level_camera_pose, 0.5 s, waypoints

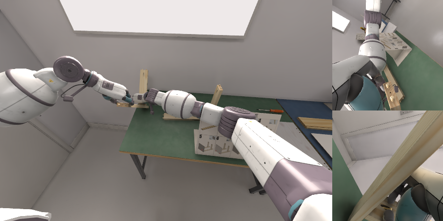R -187 616 712, 2 70 72, -99 -9 11, 6, tips 24 40 132, 26 77 135, 9 54 93. L -214 407 450, 5 91 41, -99 0 11, 34, tips 22 -21 153, 21 -95 155, 8 -56 79. Base. Head 2 46. Camera 1538, 0 72 70, 100 0 0
R453654428502570572401491511006t500500500i500500500m500500500 L447602363505591541401500511034t500500500i500500500m500500500 B500500500 E500500

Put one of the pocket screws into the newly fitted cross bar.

R453651428502570572401491511000t501505499i500498499m500499496 L447601362505591541401500511019t502472495i503526494
